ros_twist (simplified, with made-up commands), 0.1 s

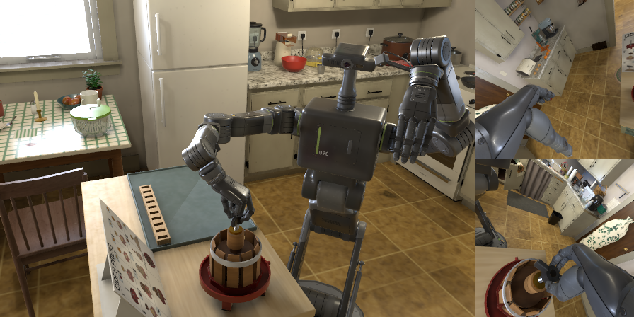R 554 -182 286, -2 1 -100, -18 98 2, 24, tips 16 27 124, 24 67 125, 7 65 125, -10 43 56, -22 42 50. L 531 216 590, 0 0 -100, -100 0 0, 96, tips 15 12 123, 21 -106 124, 4 -106 125, -13 -107 122, -28 -104 102. Base. Camera 1484 210 999, -82 -35 -46, -40 91 3

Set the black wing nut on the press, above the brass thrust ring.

right_twist: {linear: {x: 0.000, y: -0.004, z: -0.028}, angular: {x: 0.00, y: 0.00, z: 0.00}}
right_gripper: {position: 0.009}
right_thumb: {thumb_x: 0.000, thumb_y: 0.000, thumb_z: 0.000}
right_index: {index_x: 0.000, index_y: 0.000, index_z: 0.000}
right_middle: {middle_x: 0.000, middle_y: 0.000, middle_z: 0.000}
right_ring: {ring_x: 0.000, ring_y: 0.000, ring_z: 0.000}
right_little: {little_x: 0.000, little_y: 0.000, little_z: 0.000}
left_twist: {linear: {x: -0.001, y: -0.006, z: 0.001}, angular: {x: 0.00, y: 0.00, z: 0.00}}
left_gripper: {position: 0.096}
left_thumb: {thumb_x: 0.000, thumb_y: 0.000, thumb_z: 0.000}
left_index: {index_x: 0.000, index_y: 0.000, index_z: 0.000}
left_middle: {middle_x: 0.000, middle_y: 0.000, middle_z: 0.000}
left_ring: {ring_x: 0.000, ring_y: 0.000, ring_z: 0.000}
left_little: {little_x: 0.000, little_y: 0.000, little_z: 0.000}
cmd_vel: {linear: {x: 0.000, y: 0.000}, angular: {z: 0.00}}
